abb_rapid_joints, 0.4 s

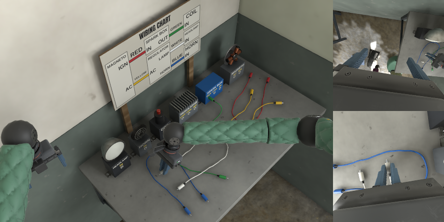R joints 41 22 -63 86 58 -75 -43, 747 40 34, -2 34 -94, 100 7 0, 12. L joints 63 55 -60 94 75 -98 34, 822 421 352, 0 0 -100, 0 -100 0, 110. Torso joints 915. Base. Camera 165 376 1288, 52 -33 -79, -60 -80 -6
T_ROB_R: MoveAbsJ [40.7,21.9,-62.8,85.7,58.2,-74.5,-43.1], vmax, fine, tool0;
T_ROB_R: g_MoveTo 12.2;
T_ROB_L: MoveAbsJ [62.7,54.9,-59.7,94.2,74.9,-98.0,34.1], vmax, fine, tool0;
T_ROB_L: g_MoveTo 110.0;
Set_torso [915.5];
Set_base [0.0,0.0,0.0];

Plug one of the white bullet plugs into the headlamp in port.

T_ROB_R: MoveAbsJ [39.8,17.9,-60.3,87.7,46.8,-75.2,-13.2], vmax, fine, tool0;
T_ROB_R: g_MoveTo 0.3;
Set_base [-0.1,0.0,0.0];
